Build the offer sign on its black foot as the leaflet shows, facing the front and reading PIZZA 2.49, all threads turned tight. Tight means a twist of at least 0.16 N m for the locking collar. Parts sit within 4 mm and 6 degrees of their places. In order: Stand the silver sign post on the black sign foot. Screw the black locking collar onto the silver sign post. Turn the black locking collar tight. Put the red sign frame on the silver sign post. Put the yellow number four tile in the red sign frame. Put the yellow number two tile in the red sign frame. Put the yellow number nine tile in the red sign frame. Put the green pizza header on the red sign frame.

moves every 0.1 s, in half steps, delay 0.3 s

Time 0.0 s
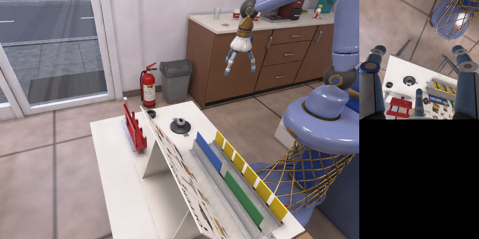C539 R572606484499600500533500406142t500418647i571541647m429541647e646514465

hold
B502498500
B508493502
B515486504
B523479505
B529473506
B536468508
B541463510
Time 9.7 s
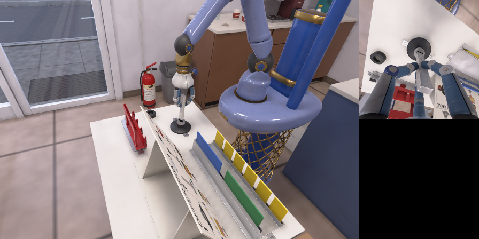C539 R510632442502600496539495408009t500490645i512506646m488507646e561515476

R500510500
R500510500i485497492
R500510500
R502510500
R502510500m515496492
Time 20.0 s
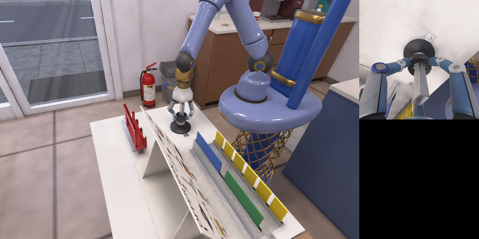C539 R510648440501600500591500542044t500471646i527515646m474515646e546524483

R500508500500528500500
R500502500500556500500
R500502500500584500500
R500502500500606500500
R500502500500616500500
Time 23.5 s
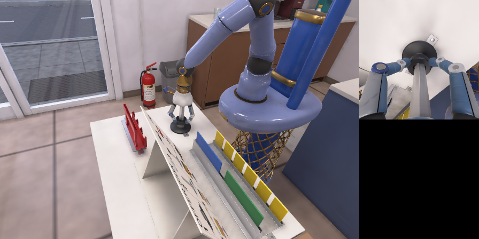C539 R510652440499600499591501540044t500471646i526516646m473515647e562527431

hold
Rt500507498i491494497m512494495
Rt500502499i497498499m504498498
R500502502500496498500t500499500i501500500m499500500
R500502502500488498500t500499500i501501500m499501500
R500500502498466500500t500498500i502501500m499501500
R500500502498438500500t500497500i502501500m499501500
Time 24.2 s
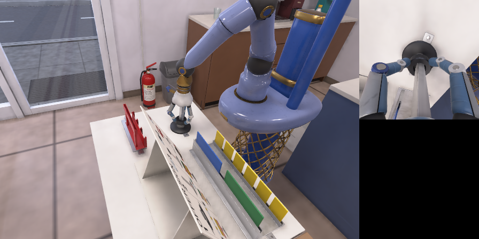C539 R510652440499600500596501528046t500470646i527516646m472516647e563528429

R500500500500410500500t500495500i504502500m497503500
R500500498500390500500i503501500m497502499
R502500500500380500500
R500500502500378500500t500498500m500500499
R500500500500380498500
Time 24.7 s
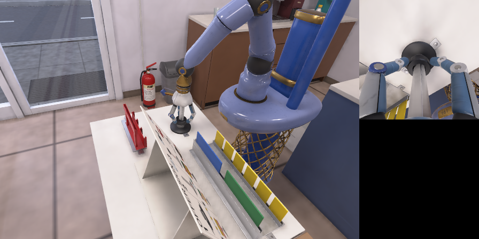C539 R510652440499600500570501572053t500466646i530518646m469518647e561526433

R500500498498380498500
R500500500498380500500
R500498502498378500500
R500498500500378500500
R500500500500380500500
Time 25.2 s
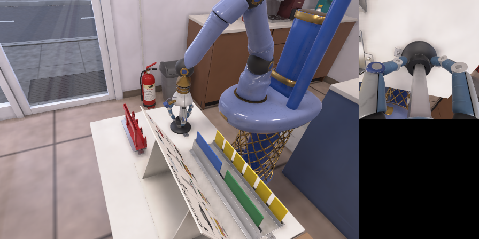C539 R510652440500600500468500595057t500463646i531519646m468518646e557523442

R500500500500380500500
R500500500500380500500
R500500500500380500500
R500500500500378498500
R500500500500378498500
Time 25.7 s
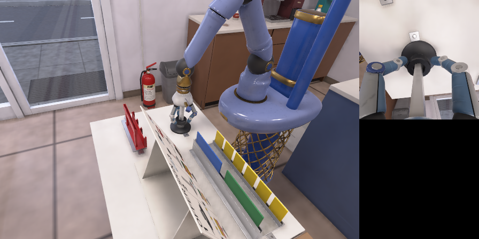C539 R510652441499600500401499515057t500463646i531519646m468518646e554522451

R500500500498380500500
R500500500498380500500
R500498500500380500500
R500500498500380500500
R500500500500380500500
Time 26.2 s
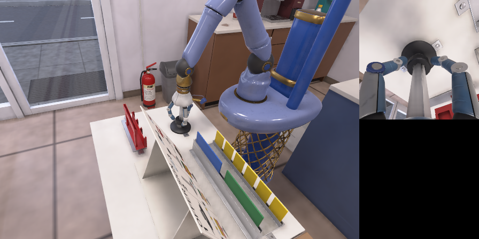C539 R510652441499600499441499419057t500463646i531519646m468518646e551522459

R500500500500378500500
R500500500500378500500
R502500500500380500500
R500500500500380500500
R500500500500378500500
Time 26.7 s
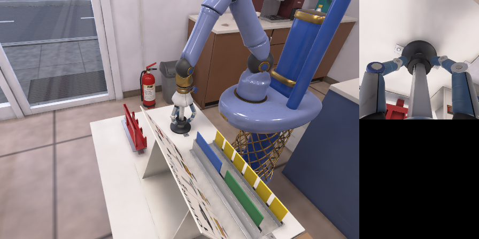C539 R510652440500600500545500411057t500463646i531519646m468518646e548523468

R500500500500380500500
R500500500498380500500
R502500500498382500500
R500500500500400500500
R500500500500422500500
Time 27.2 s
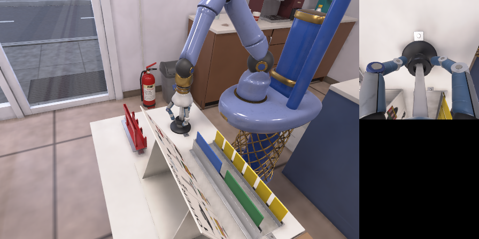C539 R510652440500600500600500499057t500463646i531519646m468518646e544525477

R500500498500456500500
hold
hold
hold
Rt500502500i498498500m502499500
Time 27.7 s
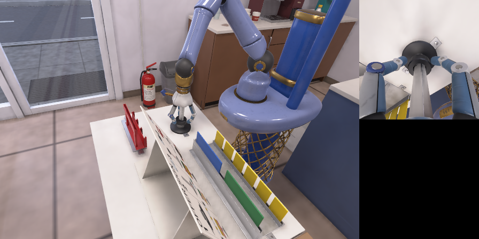C539 R510652440500600500578500563057t500463646i531519646m468518646e541528485

Rt500504500i496497500m504498500
R500500500500502500500
R500500500500508500500t500504500i496498500m504498500
R500500500500530500500t500504500i501500500m504498500
R500500500500556500500
R500500500500586500500t500501501m499500501
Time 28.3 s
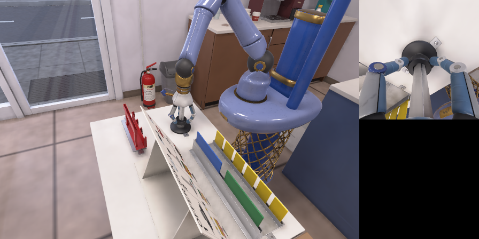C539 R510652440500600500579500562050t500467646i529517647m472517646e541528484

R500500500500606500500t500502499i492497498m504497499
R500498502500614500500t500507498i486493496m509494497
R500498500500616500500t500511496i484491495m514491494
R500498500500618500500i486492495
R500498500500618500500
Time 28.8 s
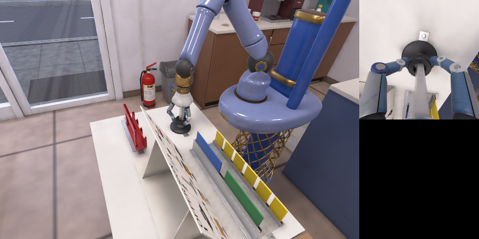C539 R510652440500600499600500499048t500469647i529516646m473516647e543526479

R500498500500616500500
R500498500500616498500
R500498500500616498500m512492495
R500498500500618500500
R500498500502618500500
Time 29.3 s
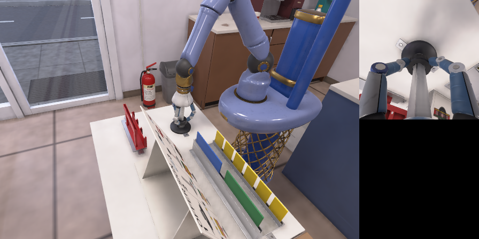C539 R510652440499600499548500412045t500469646i527515646m474515646e547523470

R500498500500616500500
R500498500500616500500
R502498500500616500500
R500498500500616500500
R500498500500616500500i489492496
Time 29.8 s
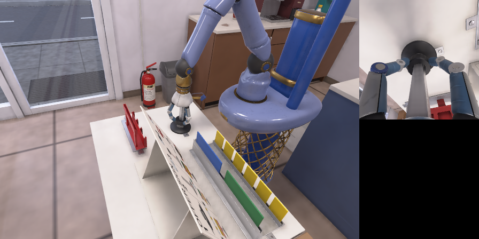C539 R510653441500600499447499415045t500469646i527515646m474515646e550522462

R500498500500616500500
R500498500500618500500
R500498498502618500500
R500498498502616500500
R500496498500616500500
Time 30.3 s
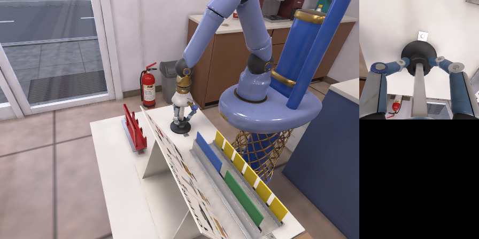C539 R510653441500600499400500504045t500469646i527515646m474515646e553522454

R500496500500616502500
R500498500502616500500
R498498500502618500500
R498498500502618500500
R498496500502616502500
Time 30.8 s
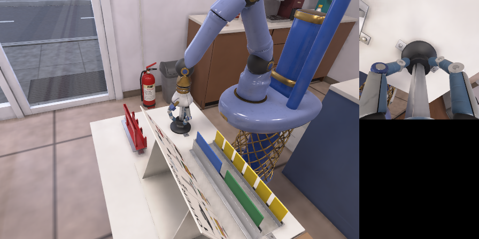C539 R510653441500600499454501589045t500470646i527515646m474515646e556523446

R498496500500616500500
R498498500500616500500i489491495m513491494
R498498500502616500500
R498496500502614500500
R498496502500598500500
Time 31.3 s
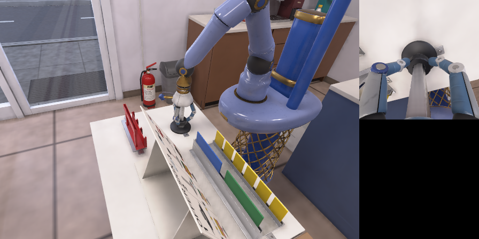C539 R510653440500600499555501583045t500470646i527515647m474516646e559525437

R498496502500574500500
R498496502502542500500m512489494
hold
R498496502500502500500
hold
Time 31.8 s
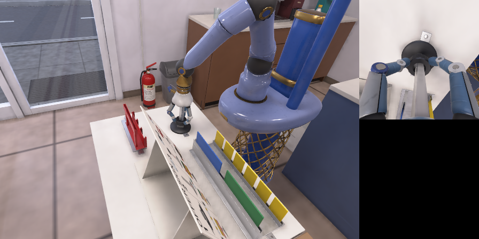C539 R510653440500600499599500514045t500470646i527515647m474516646e562529428

R500500500500500500500
hold
hold
hold
R500500500500500500500
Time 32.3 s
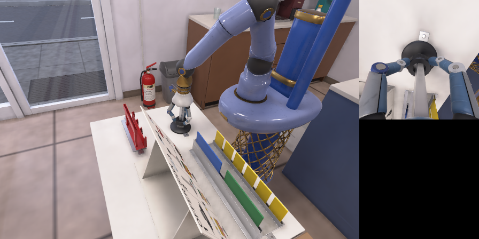C539 R510653440499600499599501510044t500470646i527515647m474515646e563529427

hold
Ri488493496
hold
Ri489493496m511490495
R500498502t500505499i495496498m505495498
R498496502500496498500t500499500i500499500m500501500
R498496502500494498500i501500500m499501500
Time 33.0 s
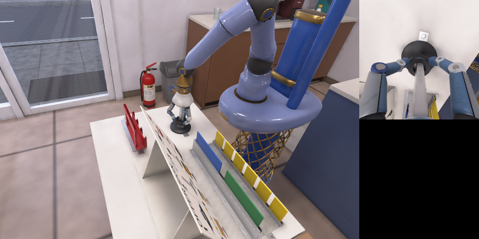C539 R510653440499600500600501509044t500470646i527515647m474515646e563529427

R498496502500492500500t500498500i502500500m499501500
R500498502500476500500t500498500i502500500m499500500
R500500502500452500500t500496500i503501500m498501500
R500500500500424500500t500497500m498501500
R502498500500400500500
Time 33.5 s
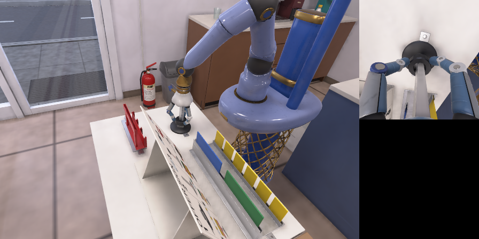C539 R510652440499600500599501514049t500469646i530516647m472517647e563529427

R502498500500388500500t500499500m498501500
R500500500500384498500t500499500
R498500500500384500500i500501500
R500500500498384500500m499500500
R502500502500384500500
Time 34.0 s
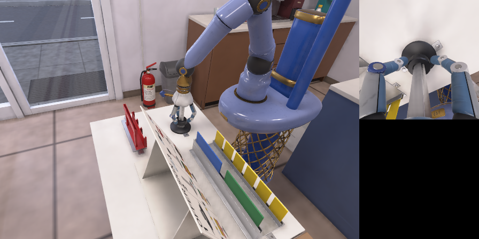C539 R510652440499600500559501581055t500465646i532517647m470518647e561526434

R500498500500384500500
R500498500500384500500
R500500500500384498500
R500500500500384498500
R500500500498384500500t500499501
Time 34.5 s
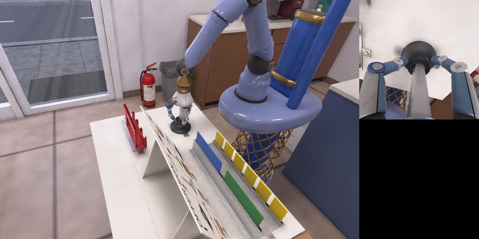C539 R510652440499600500459500591056t500464646i532518647m469518647e557523443

R500500500498384500500
R500500500500384500500
R500498500500382500500
R500498500500384500500
R500500500500384498500
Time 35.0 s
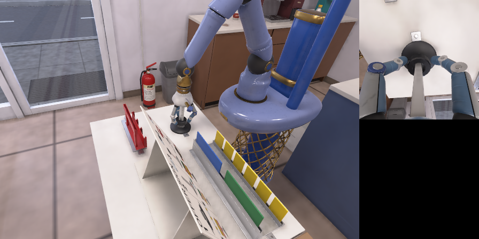C539 R510652440499600500400499509057t500463647i532518647m469518647e554522452

R500500500500384498500
R500500500500384500500
R500500500498384500500
R500500500500384500500
R500500500500384500500
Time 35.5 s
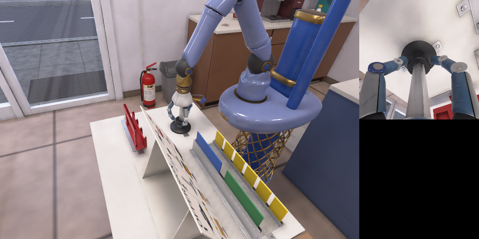C539 R510652441500600500443500418057t500463647i532518647m469518647e551522460

R502500500500384500500
R500500500500384500500
R500500500500384500500
R500500500500384500500
R500500500500384500500
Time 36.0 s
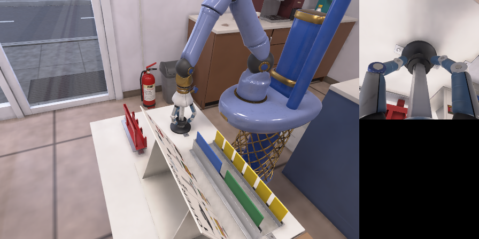C539 R510652441499600500544500410057t500463647i532518647m469518647e548523468

R500500500500384500500
R500500500498384500500
R500500500498384500500
R500500500500396500500
R500500500500416500500
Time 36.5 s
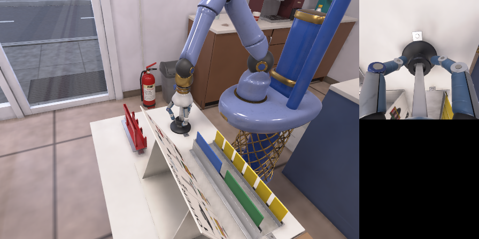C539 R510652440499600500600501493057t500463647i532518647m469518647e545525476

R500500498500446500500
R502500500500476500500
hold
hold
Rt500502500i498499500m501499500
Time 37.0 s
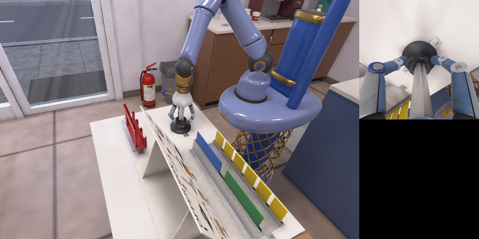C539 R510652440500600500578500562057t500463647i532518647m469518647e541528484

Rt500506500i495497500m505497500
hold
R500500500500502500500t500506500i495497500m505497500
R500500500500508500500t500506500i499500500m505497500
R500500500500532500500t500504499i496498499m503498499
R500500500500558500500t500508497i489494496m509495497
